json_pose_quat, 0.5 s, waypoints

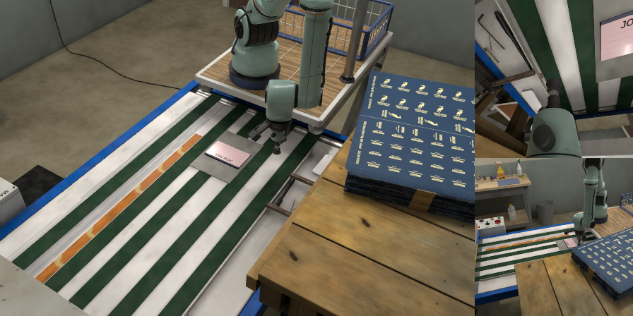R 498 159 88, 2 4 -100, -9 -100 -4, 40. Camera 1451 590 995, -64 -38 -67, -53 85 2
{"arm": {"position": [0.498, 0.159, 0.088], "rotation": [0.020, -0.999, 0.045, -0.009], "gripper": 0.040}}

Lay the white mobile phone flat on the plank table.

{"arm": {"position": [0.433, 0.250, 0.073], "rotation": [0.061, -0.983, -0.172, 0.012]}}
